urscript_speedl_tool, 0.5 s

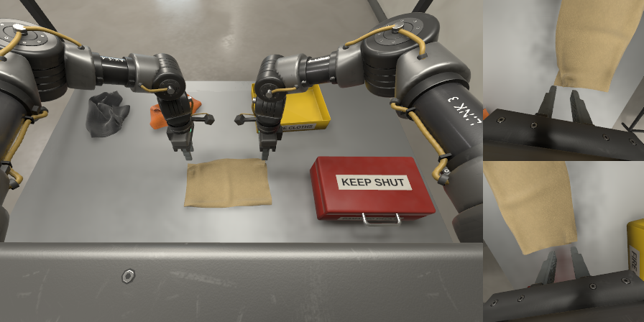R 77 636 385, 0 99 -13, -1 13 99, 28. L -176 636 384, 0 99 -14, 0 -14 -99, 28. Base. Head 0 61. Camera 732, 0 87 48, 100 0 0

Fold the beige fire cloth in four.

speedl(in_tool([0.041, -0.089, 0.046, -0.14, 0.00, 0.00]), a=5) # right
rq_move(189) # right
speedl(in_tool([0.039, 0.089, 0.048, 0.15, 0.00, 0.00]), a=5) # left
rq_move(190) # left
set_base([0.000, 0.000, 0.000])
set_head([0.00, 0.00])
